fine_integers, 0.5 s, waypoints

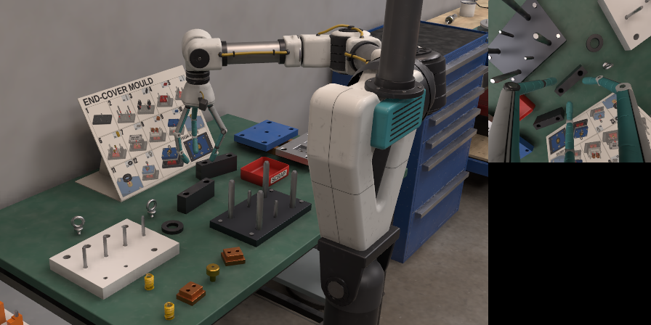R 627 -296 1003, 0 0 -100, 94 35 0, 61, tips 0 -37 199, 32 19 200, -32 18 199. Base. Camera -440 925 1735, 54 -73 -42, -79 -61 3
62656,-29638,100343,-17881,-25802,48,6137,0,-3702,19930,3243,1884,19976,-3178,1840,19944,0,0,0

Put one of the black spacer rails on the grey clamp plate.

65201,-30268,92100,-21432,-23032,54,6150,0,-3695,19932,3264,1904,19978,-3198,1842,19942,12,-2,2
